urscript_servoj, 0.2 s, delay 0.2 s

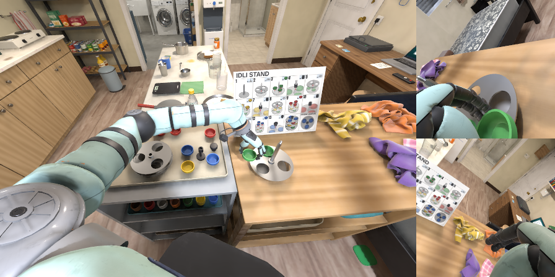R joints 15 138 13 92 156 -85 41, 393 -367 530, 0 0 -100, 100 0 0, 81, tips 13 -10 103, 18 89 104, 3 89 105. L joints 66 36 -64 81 113 -68 -22, 490 19 80, 0 1 -100, -1 100 1, 49, tips 13 -8 104, 20 -69 105, 5 -70 105. Torso joints 309. Base. Head 22 45. Camera 101 29 576, 61 26 -75, 37 -93 -2
servoj([0.2686, 2.4133, 0.2235, 1.6078, 2.7289, -1.4922, 0.7155]) # right
rq_move(0) # right
set_thumb([0.013, -0.010, 0.103]) # right
set_index([0.018, 0.089, 0.104]) # right
set_middle([0.003, 0.089, 0.105]) # right
servoj([1.1605, 0.6238, -1.1120, 1.4205, 1.9755, -1.1858, -0.3915]) # left
rq_move(99) # left
set_thumb([0.013, -0.008, 0.104]) # left
set_index([0.020, -0.069, 0.105]) # left
set_middle([0.005, -0.070, 0.105]) # left
set_torso([0.309])
set_base([0.000, 0.000, 0.0000])
set_head([0.3784, 0.7818])

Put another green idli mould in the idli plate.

servoj([0.2686, 2.4141, 0.2242, 1.6085, 2.7295, -1.4916, 0.7162]) # right
servoj([1.2049, 0.4893, -1.1525, 1.3852, 1.8802, -1.1357, -0.2868]) # left
rq_move(145) # left
set_thumb([0.013, -0.019, 0.104]) # left
set_index([0.020, -0.064, 0.105]) # left
set_middle([0.005, -0.064, 0.104]) # left
set_base([0.000, 0.000, -0.0004])
